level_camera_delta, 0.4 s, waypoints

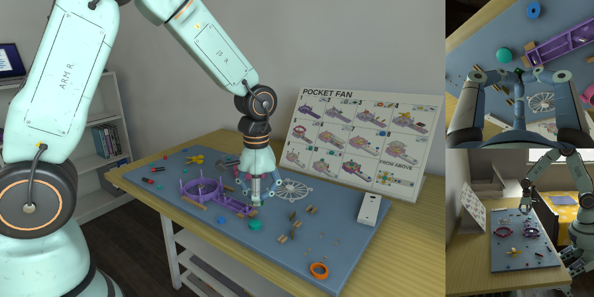R 65 375 584, 1 100 0, 20 0 98, 9, tips 0 -12 132, 12 6 133, -11 6 133. Base. Camera 441, -2 37 93, 100 6 0

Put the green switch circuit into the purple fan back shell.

R420500570502552501491t500502498i494498496m506497496 B500500500
